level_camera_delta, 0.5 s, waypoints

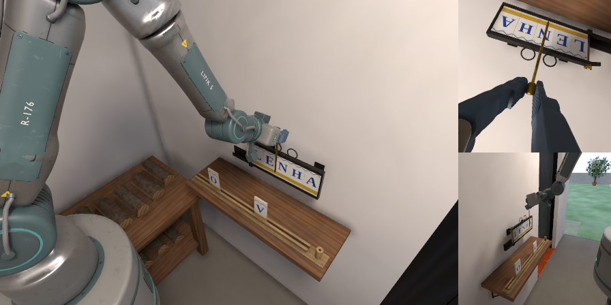R 111 461 637, 56 56 61, -74 -1 68, 15. Camera 840, -5 64 77, 100 7 0

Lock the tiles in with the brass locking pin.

R418438607500499500493
